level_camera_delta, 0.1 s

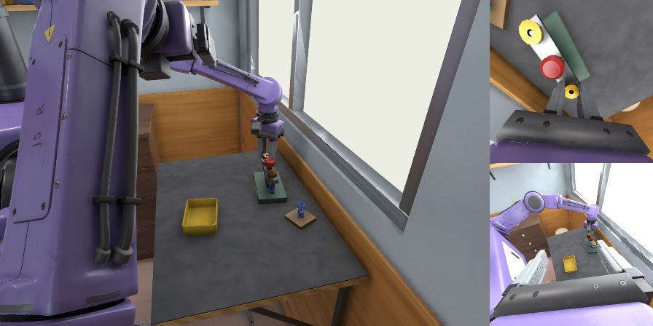R -103 81 449, 6 45 89, 100 -7 -3, 94. L 64 458 852, 0 100 0, -80 0 59, 26. Base. Camera 558, -1 50 87, 100 2 0

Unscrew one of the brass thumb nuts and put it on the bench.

R500500500 L500500500500425500489 B500500500
